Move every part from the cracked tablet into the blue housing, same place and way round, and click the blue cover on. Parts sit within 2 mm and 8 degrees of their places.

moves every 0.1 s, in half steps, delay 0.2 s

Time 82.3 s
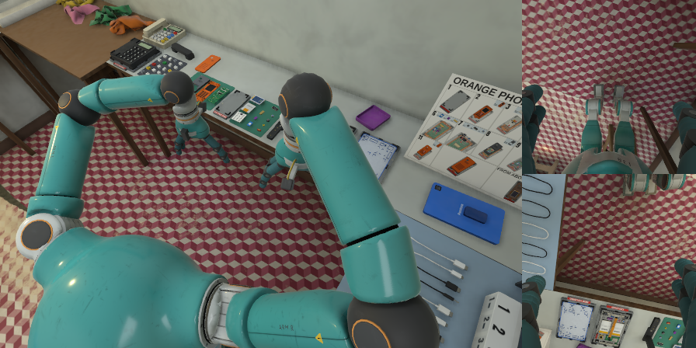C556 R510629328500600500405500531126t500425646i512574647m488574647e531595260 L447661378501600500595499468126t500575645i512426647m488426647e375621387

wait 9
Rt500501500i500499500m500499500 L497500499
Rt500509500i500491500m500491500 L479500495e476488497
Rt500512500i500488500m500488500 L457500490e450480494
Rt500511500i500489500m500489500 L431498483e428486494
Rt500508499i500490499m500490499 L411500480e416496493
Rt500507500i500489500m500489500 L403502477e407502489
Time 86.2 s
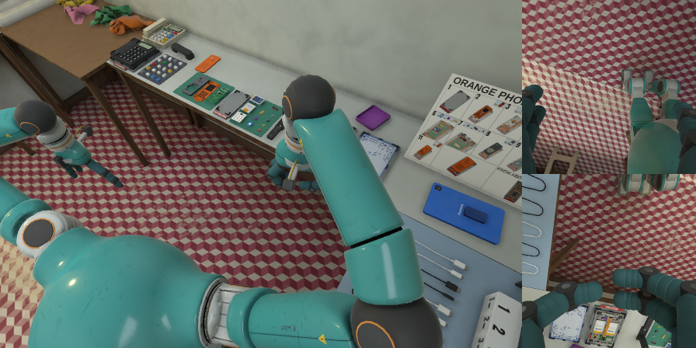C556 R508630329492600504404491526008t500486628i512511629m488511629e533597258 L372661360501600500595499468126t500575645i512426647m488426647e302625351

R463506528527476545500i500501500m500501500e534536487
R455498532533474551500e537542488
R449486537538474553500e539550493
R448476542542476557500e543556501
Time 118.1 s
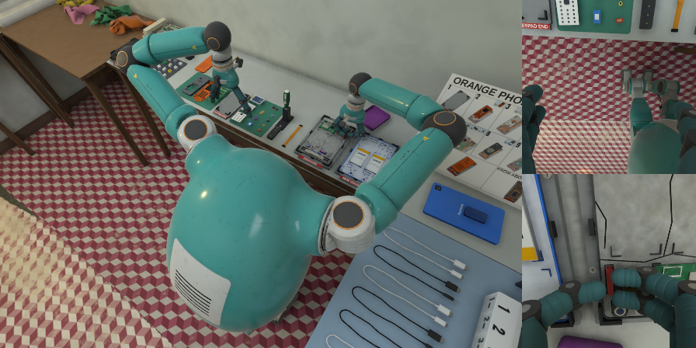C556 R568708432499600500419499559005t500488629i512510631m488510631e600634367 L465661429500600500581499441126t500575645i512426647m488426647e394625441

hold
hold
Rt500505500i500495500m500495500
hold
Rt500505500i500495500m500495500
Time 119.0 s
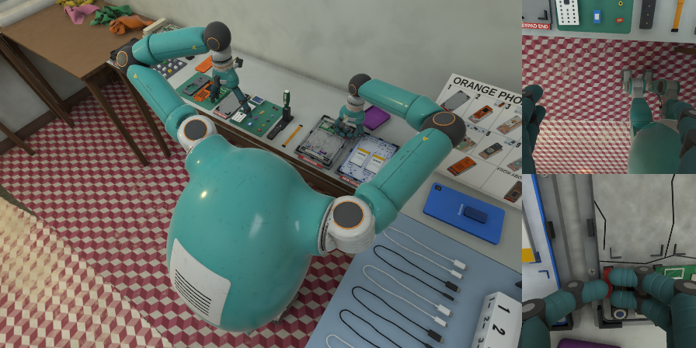C556 R568708432499600500419499559000t500491630i512508631m488508631e600635367 L465661429500600500581499441126t500575645i512426647m488426647e394625441

R498500501
R499498503m500497499
R499494503
R500488500
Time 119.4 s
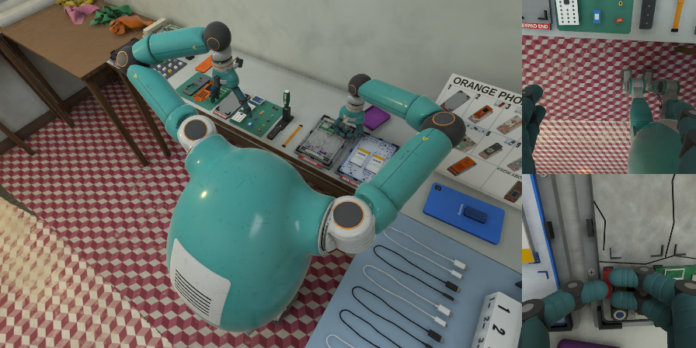C556 R568708432499600500419499559000t500491630i512508631m488508631e600635367 L465661429500600500581499441126t500575645i512426647m488426647e394625441

R501482497
R512482492
R527484482
R545488466
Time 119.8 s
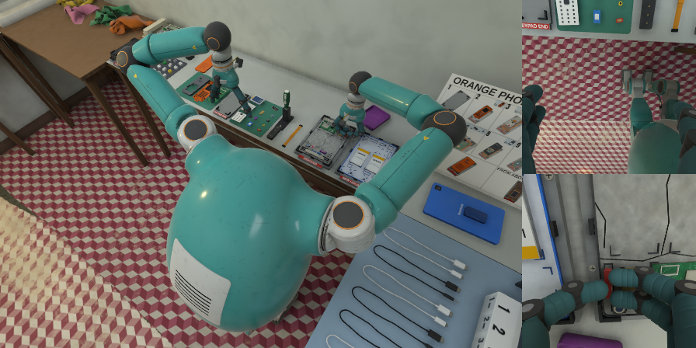C556 R569705432500600500419500559000t500491630i512508631m488508631e601633366 L465661429500600500581499441126t500575645i512426647m488426647e394625441

R563494452e538492442
R576498446e539492435
R584498439e542496423
R584500439e537500423
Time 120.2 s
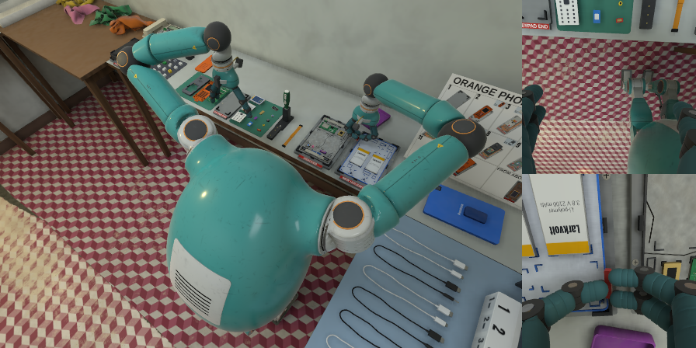C556 R581704422499600500419499559000t500491630i512508631m488508631e608632354 L465661429500600500581499441126t500575645i512426647m488426647e394625441

R577504443e528500432
R562506455
R546506467
R528512479
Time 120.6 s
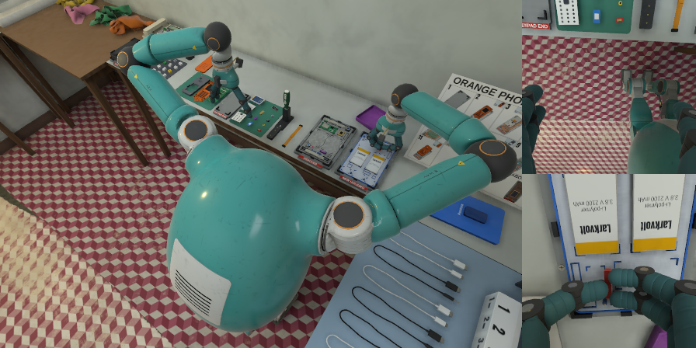C556 R598704410499600501419499559000t500491630i512508631m488508631e615632339 L465661428501600500581499441126t500575645i512426647m488426647e394625441

R515512490
R505508497
hold
hold
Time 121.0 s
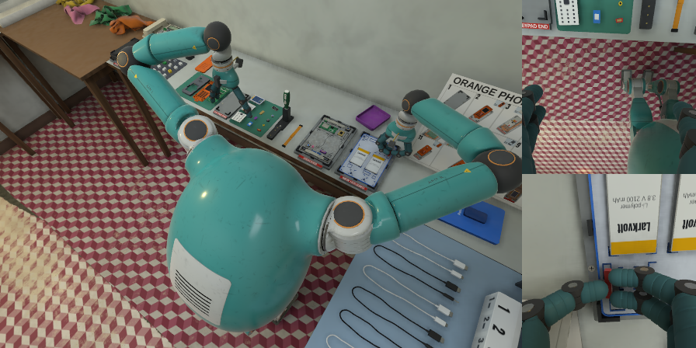C556 R602706407499600500419499559000t500491630i512508631m488508631e616633335 L465661429500600500581499441126t500575645i512426647m488426647e394625441

hold
R500504500
R500508500500498500500
R498510501
R498510501
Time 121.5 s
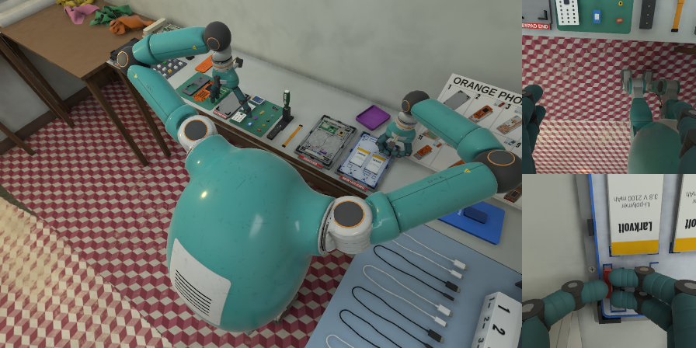C556 R602707407499600500419499558000t500491630i512508631m488508631e616633336 L465661429500600500581499441126t500575645i512426647m488426647e394625441

hold
hold
hold
Rt500502498i500498499m500498499
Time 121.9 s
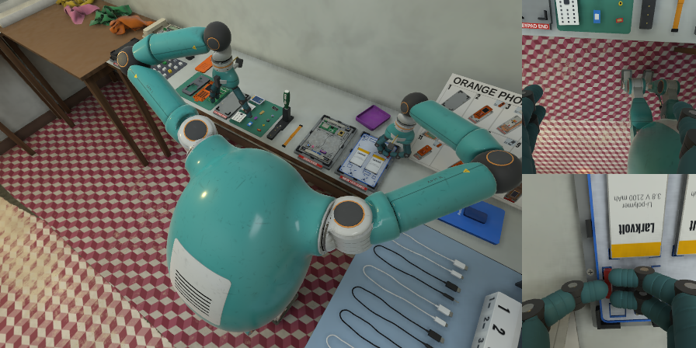C556 R602708407499600500419499558000t500490630i512508631m488508631e616634336 L465661429500600500581499441126t500575645i512426647m488426647e394625441

Rt500501500i500499500m500499500
Rt500498500i500502500m500502500
hold
hold
hold
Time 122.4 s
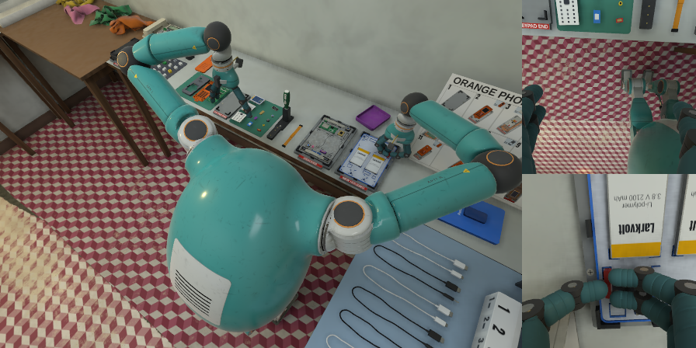C556 R602708407499600500419499558002t500490630i512508631m488508631e616634336 L465661429500600500581499441126t500575645i512426647m488426647e394625441

R500498500m500501500
R500496500
R500492500
R500488500
R500490500
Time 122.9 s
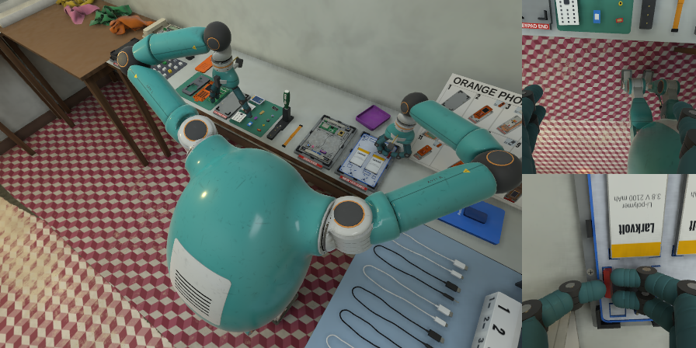C556 R602708407499600500419499558004t500489630i512510631m488510631e616634336 L465661429500600500581499441126t500575645i512426647m488426647e394625441

R500494500
hold
hold
hold
